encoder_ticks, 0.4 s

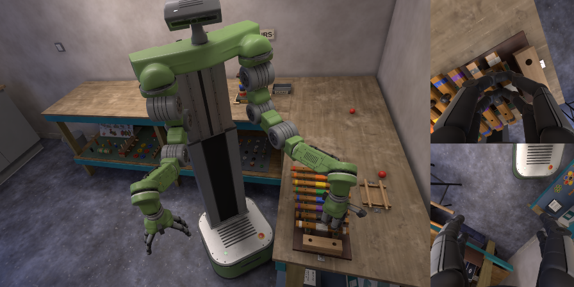R joints 28 -36 92 62 105 165 -13, 386 -363 144, 0 0 -100, 0 100 0, 126, tips 18 -74 147, 18 74 147, -18 74 147, -18 -74 147. L joints 1 5 64 35 133 129 -116, 576 206 82, 2 0 -100, 37 -93 1, 0, tips 18 12 147, 18 3 140, -18 -5 147, -18 5 146. Torso joints 738. Base. Camera 963 -277 955, -75 21 -62, 38 91 -15
2368,1641,3091,2757,3240,3925,1896,126,18,-74,147,18,74,147,-18,74,147,-18,-74,147,2060,2108,2775,2449,3565,3520,726,0,18,12,147,18,3,140,-18,-5,147,-18,5,146,738,0,0,2048

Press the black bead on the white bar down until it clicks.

2365,1644,3093,2752,3237,3927,1897,126,18,-74,147,18,74,147,-18,74,147,-18,-74,147,2065,2114,2748,2443,3577,3505,735,0,18,6,145,18,-3,145,-18,0,145,-18,0,144,737,0,0,2048
